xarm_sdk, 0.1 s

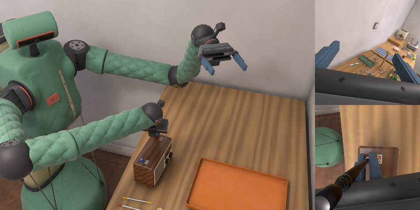R 676 7 142, -14 42 -90, 95 32 0, 9. L 937 31 536, 72 -69 -7, -68 -73 7, 110. Base. Camera 1190 -929 1171, -37 68 -63, 88 47 0
right.set_servo_cartesian([675.7, 6.8, 142.5, 179.9, -26.4, 108.7])
right.set_gripper_position(66)
left.set_servo_cartesian([936.8, 31.4, 535.7, 135.4, -84.2, 1.2])
left.set_gripper_position(850)
base.move(0.0, 0.0, 0.0)

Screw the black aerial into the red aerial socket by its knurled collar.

right.set_servo_cartesian([676.1, 5.7, 142.4, 180.3, -25.8, 89.0])
right.set_gripper_position(0)
left.set_servo_cartesian([936.5, 31.8, 535.9, 135.2, -84.1, 1.5])
base.move(0.1, 0.0, 0.0)
